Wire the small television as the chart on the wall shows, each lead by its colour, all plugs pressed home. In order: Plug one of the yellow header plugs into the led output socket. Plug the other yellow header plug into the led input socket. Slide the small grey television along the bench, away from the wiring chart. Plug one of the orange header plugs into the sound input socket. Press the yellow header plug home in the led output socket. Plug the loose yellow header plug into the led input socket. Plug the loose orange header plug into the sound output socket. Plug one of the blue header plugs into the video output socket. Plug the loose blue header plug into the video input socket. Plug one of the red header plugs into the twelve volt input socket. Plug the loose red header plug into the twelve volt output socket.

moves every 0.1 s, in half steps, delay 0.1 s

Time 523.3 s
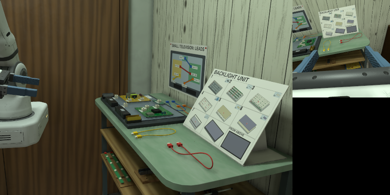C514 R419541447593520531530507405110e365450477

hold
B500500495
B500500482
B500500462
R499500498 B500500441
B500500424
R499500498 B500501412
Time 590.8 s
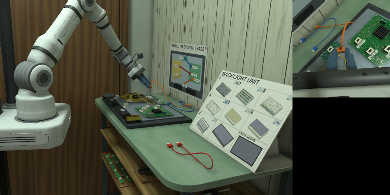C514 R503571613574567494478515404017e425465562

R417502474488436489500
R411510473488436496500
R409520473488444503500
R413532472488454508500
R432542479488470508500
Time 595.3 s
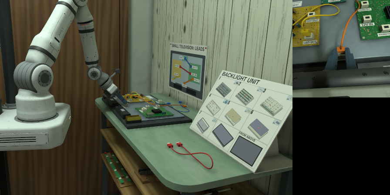C514 R474592605565572524534501406017e420463562

hold
hold
R500498500
R500506500
R500512500
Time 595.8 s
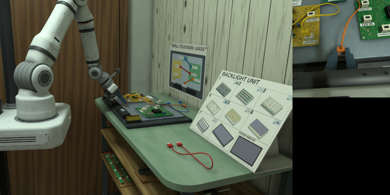C514 R474592605564573524534500406017e420463562

R500516500
R500512500
R500506500
R500504500
hold
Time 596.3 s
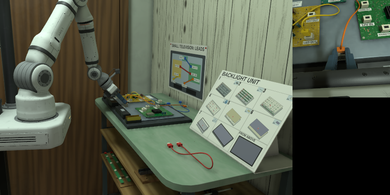C514 R474592605565572524534501406017e420463562

hold
R500500500500500500500
hold
hold
hold
R500500500500500500511
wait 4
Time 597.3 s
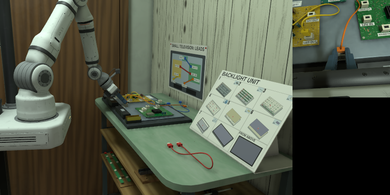C514 R474592605565572524534501406017e420463562

hold
hold
hold
hold
R494494499
R487484495500498500500
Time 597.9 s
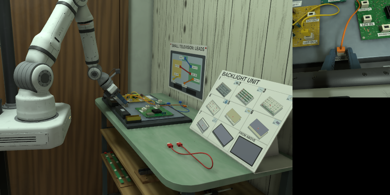C514 R474592605565572524534501406028e419463562

R476468493
R468458493502498499500
R480458524503498498500
R502468559504498495500
R519482589
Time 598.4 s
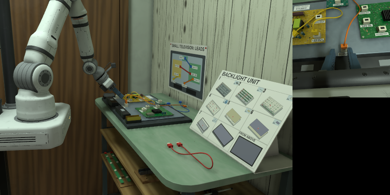C514 R469583609566570527536502407028e413458557

R523494593499498498500
R519504581
R517510564497498499500
R512514543
R507512524
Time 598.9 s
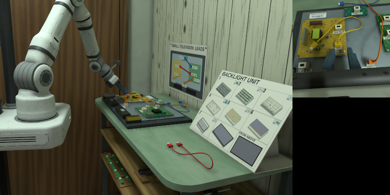C514 R474584627566570526537500407028e415464566

R501508509
R499502503
hold
hold
R506504501498500504500
R509510503497500507500
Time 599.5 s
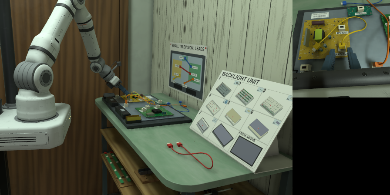C514 R474585629566571526537500407028e416465567

R515516504497502509500
R516518506497502509500
R515516504498502508500
R512514504499502506500
R508512502
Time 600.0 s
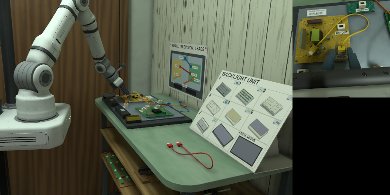C514 R478589630561576523535500407028e420468569

R507508503
hold
hold
hold
R500500500500500500472
hold
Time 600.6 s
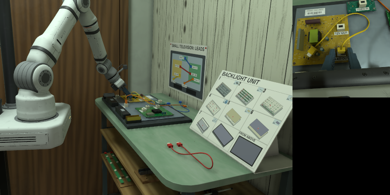C514 R479590630561576523535500406028e420469570

hold
hold
hold
hold
R499500498501500497500
R497504499503500493500
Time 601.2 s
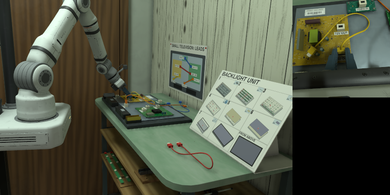C514 R479590630561576523535500406017e420469570

R497506499503500491500
R497512499503500491500
R497516499503500493500
R498522501
R498522501
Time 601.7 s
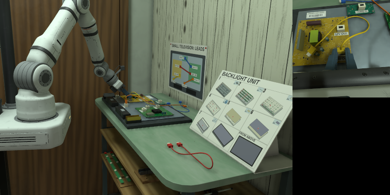C514 R479591630567570525535500406017e420470572

hold
R500518500
R500510500
R500504500
R500498500
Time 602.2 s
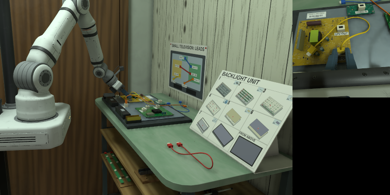C514 R479591630567570525535500406017e419470572

R500494500
hold
R500498500
R500504500
R500510500
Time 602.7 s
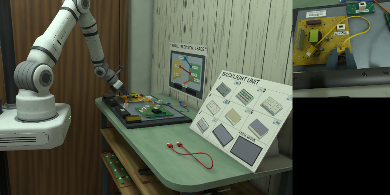C514 R479591630566571525535500406017e420470572

R500516500
hold
R500510500
R500508500
hold
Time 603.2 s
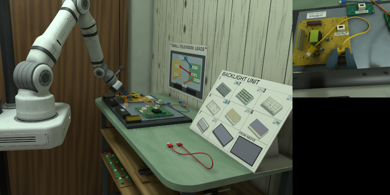C514 R479591630567570525535500406017e419470572

hold
R500500500500500500500
hold
hold
hold
R500500500500500500510
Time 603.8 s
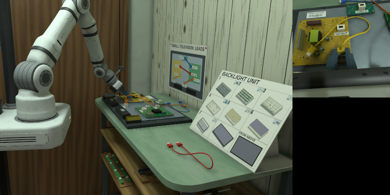C514 R479591630567570525535500406017e419470572

hold
hold
hold
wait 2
R497496499
R489488495
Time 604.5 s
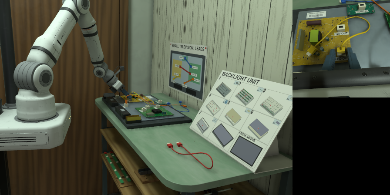C514 R478591630567570525535500406027e419470572

R478476493501498502500
R469460490505498504500
R468452495513500513500
R478458507530506533500
R492468517538508545500
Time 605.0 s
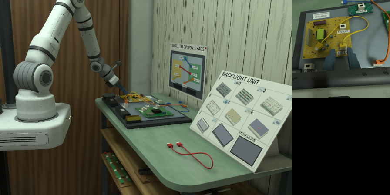C514 R472582629560573532534514407027e415462563

R502480518533508545500
R501486516524506539500
R501488519520506537500
R502490518517508542500
R506490520518510555500
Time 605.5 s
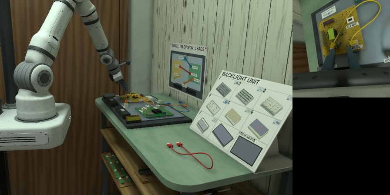C514 R472578633537581546519542411027e419459556

R505488525515512568500
R508486529508512575500
R508492529494510577500
R510494529480508574500
R510500529469506567500
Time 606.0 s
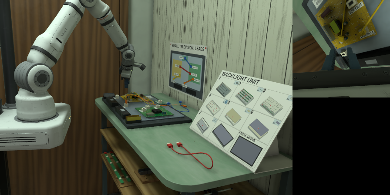C514 R474576641486587547479544413027e434467559

R510504529461504556500
R508508529459502543500
R506512527461500529500
R504514519471500518500
R502516513482500510500
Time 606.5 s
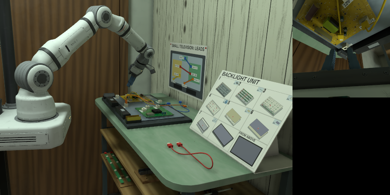C514 R477578647456588519468504405027e446488573

R500512507491500504500
hold
hold
hold
hold
R496506501503500508500
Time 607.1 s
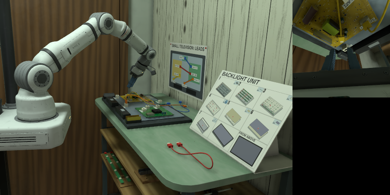C514 R477579648455588515468500405027e447491575

R489514502505500514500
R485526503506500520500
R483530504509500523500
R487532502508500526500
R491532501509500523500
